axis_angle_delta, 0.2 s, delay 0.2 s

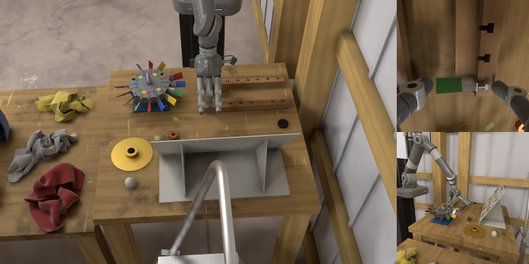R 580 77 42, 22 3 -97, 97 10 23, 80, tips 0 -53 176, 30 122 160, 0 51 178, -30 125 156. Base. Camera 1717 162 1217, -63 -7 -77, -8 100 -3

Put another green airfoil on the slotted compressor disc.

position: 0.0 0.0 -0.2; rotation: -0.49 -0.87 0.00 0.5; gripper: 6.6; thumb: 0.0 0.8 0.0; index: 0.0 0.2 -0.2; middle: 0.0 -0.8 0.0; ring: 0.0 0.0 0.0
base: 0.0 0.0 0.0
